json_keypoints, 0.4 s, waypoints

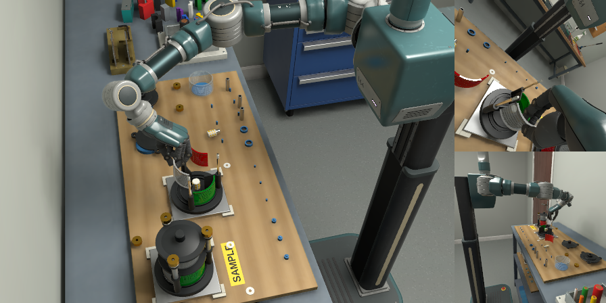R 570 -30 163, 4 21 -98, -98 18 0, 0, tips 15 38 124, 24 52 125, 6 55 125, -10 43 56, -22 42 51. Base. Camera 627 813 1088, -15 -67 -73, -97 22 0
{"arm": {"points": [565.5, -55.4, 280.3, 580.3, -31.9, 163.1, 560.3, -28.3, 163.1], "thumb": [14.9, 38.1, 123.8], "index": [24.3, 52.3, 125.5], "middle": [5.8, 54.7, 125.1], "ring": [-10.5, 43.1, 56.1], "little": [-22.1, 41.9, 51.0]}, "base": [0.0, 0.0, 0.000]}

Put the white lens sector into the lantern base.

{"arm": {"points": [570.3, -57.8, 272.2, 579.2, -29.9, 155.4, 559.7, -25.6, 156.6], "thumb": [16.2, 54.1, 117.8], "index": [21.8, 43.3, 121.6], "middle": [6.0, 46.0, 120.9], "ring": [-10.3, 43.0, 56.0], "little": [-21.7, 41.9, 51.0]}}
